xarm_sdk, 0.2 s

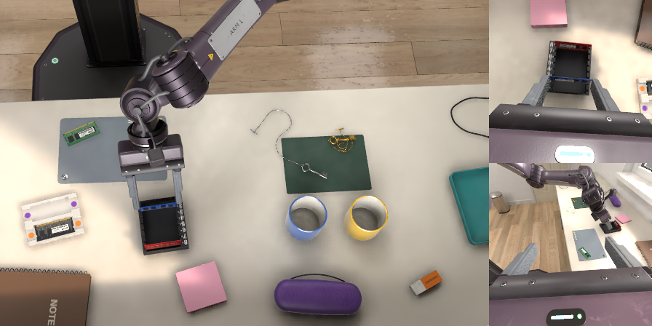R 351 -183 294, 15 90 -40, 99 -13 8, 110. L 611 137 51, 57 5 -82, 10 -100 1, 67. Camera 1026 187 1233, -37 9 -92, 8 99 7
right.set_servo_cartesian([351.1, -183.4, 294.2, 169.2, -66.0, 92.3])
right.set_gripper_position(850)
left.set_servo_cartesian([611.0, 137.2, 51.1, 179.5, -35.2, 5.8])
left.set_gripper_position(517)

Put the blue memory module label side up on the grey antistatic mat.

right.set_servo_cartesian([351.2, -183.3, 294.2, 169.1, -66.0, 92.4])
left.set_servo_cartesian([606.4, 134.1, 68.4, 175.2, -35.3, 11.3])
left.set_gripper_position(495)
